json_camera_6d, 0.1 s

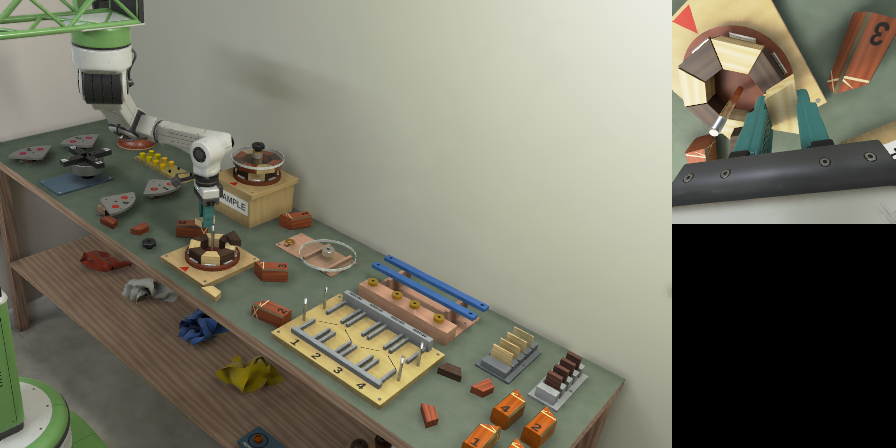R -388 -11 2082, -10 87 48, -44 -47 76, 29. Base. Camera 1126, 10 -87 -48
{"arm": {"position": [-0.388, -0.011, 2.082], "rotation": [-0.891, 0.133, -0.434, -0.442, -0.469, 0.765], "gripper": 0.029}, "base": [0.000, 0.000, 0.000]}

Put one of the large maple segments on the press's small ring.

{"arm": {"position": [-0.389, -0.003, 2.085], "rotation": [-0.892, 0.132, -0.432, -0.440, -0.469, 0.766], "gripper": 0.020}, "base": [0.000, 0.000, 0.000]}
